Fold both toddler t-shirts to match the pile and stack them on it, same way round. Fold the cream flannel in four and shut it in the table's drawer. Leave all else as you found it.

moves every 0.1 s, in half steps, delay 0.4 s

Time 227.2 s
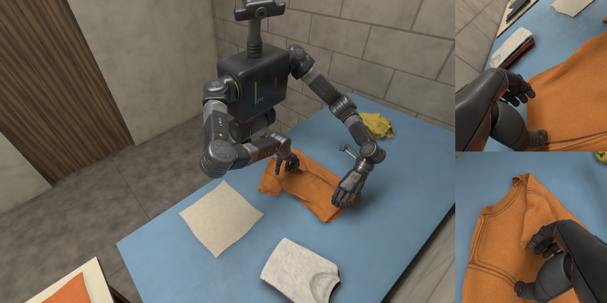C543 R544717443481597483574525563053t515513625i521580625m504580625r487581622l473582609e481636388 L594719401482597483571525566052t515487624i521420625m504420625r487419621l472417609e619676500

hold
hold
R500498502 L498498502
L496498502
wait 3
R496490496t500507500i500494500m500495500r500494500l500493500 L504486508500498500500t500494500i500506500m500506500r500506500l500506500
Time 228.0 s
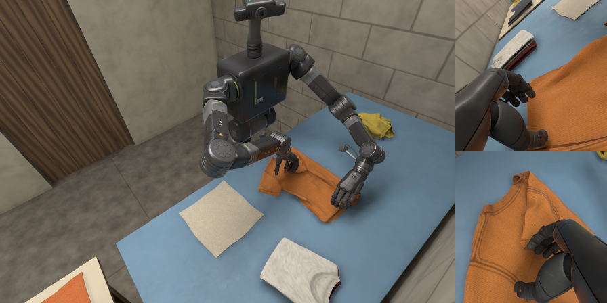C543 R544717443480597483574526563053t515513625i521580625m504580625r487581622l473582609e481636388 L594719401481597482571526566052t515487624i521420625m504420625r487419621l472417609e619676500

R492482488t500512500i500489500m500489500r500489500l500489500 L508474514t500489500i500511500m500511500r500511500l500512500
R489476482500502498500t500504500i500499500m500499500r500494500l500495500 L511464522500496500500t500496500i500502500m500501500r500506500l500506500
R487474480502502498500t501509499i500496500m500498500r500495500l500496500 L509462526502496500500t501491498i500504499m500502499r500506500l500505500
R487472474502502498500t500502500i500496500m500497500r500497500l500498500e464472499 L507460530502494498500t500498500i500504500m500504500
R487470472502502498500t500503500i500497500m500498500l500497500 L507462530502494498500t500497500i500505500m500505500
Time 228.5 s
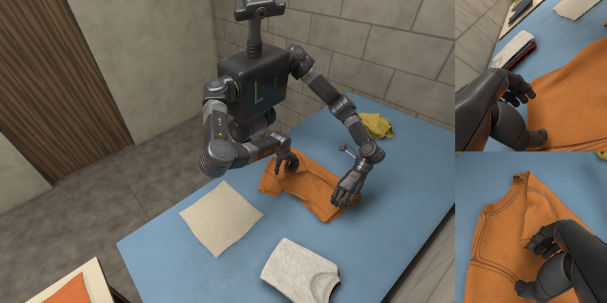C543 R543715442481597483574526563042t515518625i521575625m504575625r487575622l472576609e479635388 L595717402482597482570526566042t515482625i521425625m504425625r487424622l472423609e621675501

R487472468502502498500t500508498i500495499m500496499 L503468532502494498500t500499501m500504501l500501500
R487474466502502496500t500501500i500498500m500497500 L499476536504494500500t500495499i500502499m500501499
R487480460502502496500t500504499i500497500m500499500 L491482542504494500500t500499500i500501500m500501500e521492537
R487484456504502496500t500496501i500500501m500500501 L485486548504494498500
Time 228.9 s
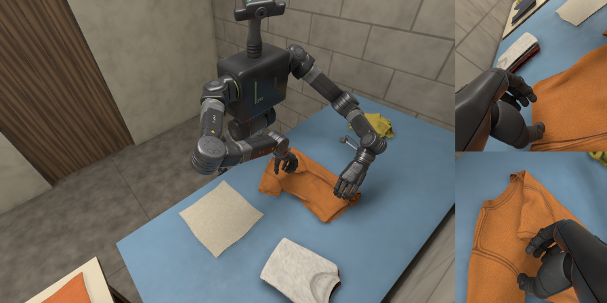C543 R541710437482597485575524562032t515524624i521570625m504572625r487570622l472572609e472630388 L596709407483597483568524569031t515477624i521430625m504429625r487430622l472428609e625674507

R488488450m500499500 L478488557504494498500i500499501
R488488444502502498500i500501500 L474490563504492498500
R488488440502502496500m500499500 L468490569502492498500
R490490434504502496500 L462490573502492498500
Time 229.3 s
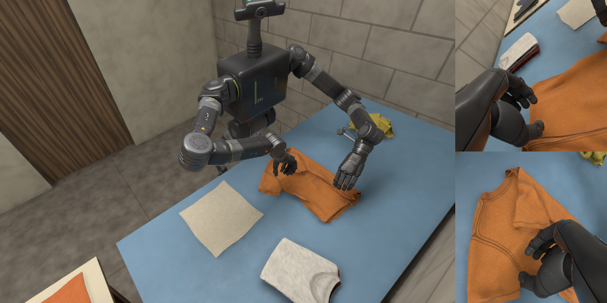C543 R538706428485598487577520561028t515527624i521568626m504570625r487569622l472571609e462628389 L595705416485598484565521573028t515474624i521432625m504431625r487430622l472428609e629672514

R492490430504502496500 L456492575504492498500
R496492430502502496500 L454494575504492498500
R500492430502504496500 L456496569504492498500
R506494432504504496500 L458496563504492500500
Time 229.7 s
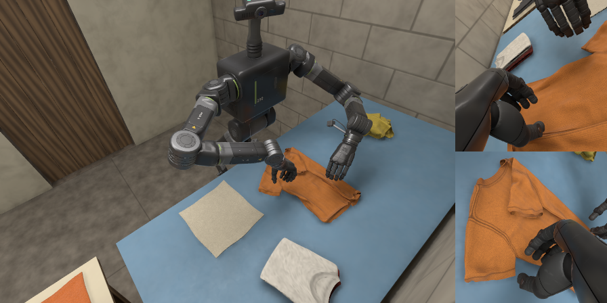C543 R536704417487599489578517561030t515525624i521569625m504569625r487569622l472571609e454627391 L589704428488598485561520577029t515475624i521431626m504431625r487430622l472428609e632673525

R512494436504502496500e506500498 L454496551506492500500
R520496439502502496500e520498493 L443498540506492498500
R530498443502502496500 L431498522504492498500
R536500447502502496500 L420498510504492498500
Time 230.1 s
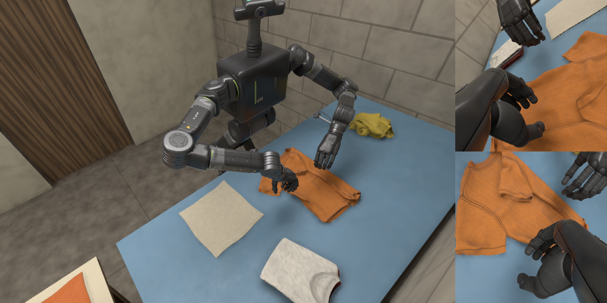C543 R536703402490599492579513559030t515525624i521569625m504569625r487569622l472571609e450628392 L580703443490599487556516581029t515475624i521431626m504431625r487430622l472428609e633673535

R544500451504502496500 L416496497504492498500
R550502450502504494500 L418498487504492498500
R555506452502504494500 L425500480504492498500
R555506458502502496500 L435500476504492498500
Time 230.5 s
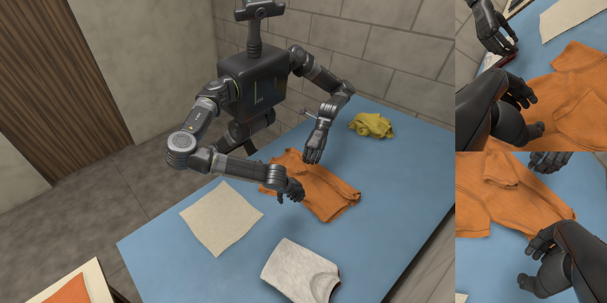C543 R541703392492600494580510559030t515525624i521569625m504569625r487569622l472571609e455629391 L568703447492599489552514584029t515475624i521431626m504431625r487430622l472428609e630678533

R549506468502502496500e550510494 L443502472502492498500
R543508481502502496500e542508497 L445504472502494498500
R536508493502502496500 L447508472502494498500
R534508503502502496500 L447508472502494498500
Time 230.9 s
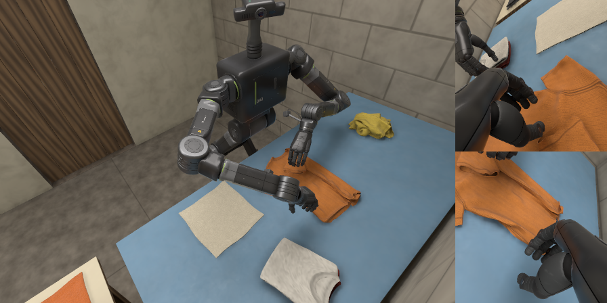C543 R553705381496600497582505558030t515525624i521569625m504569625r487569622l472571609e465632389 L552703443494600492547510588029t515475624i521431626m504431625r487430622l472428609e621686519

R534506511502502496500 L449508472502494498500
R539510519502502496500 L451510472502494498500
R539510523502502496500 L455512473502494498500
R541510525502502496500 L459512473502494498500
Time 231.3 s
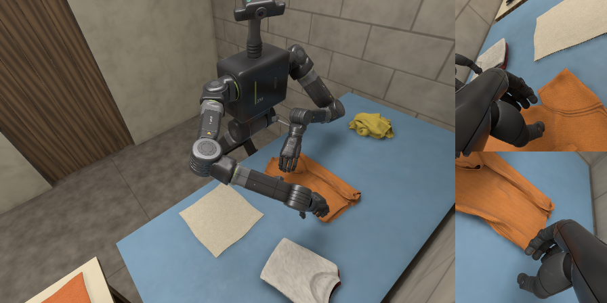C543 R559706379498600499582502556030t515525624i521569625m504569625r487569622l472571609e473635388 L542705437496600494544508590029t515475624i521431626m504431625r487430622l472428609e611689509

R537510525 L463510475502494498500
R535510525502502498500e530504501 L465510475502494498500
R531508523 L469508479
R527506521500502498500 L473506483500496500500
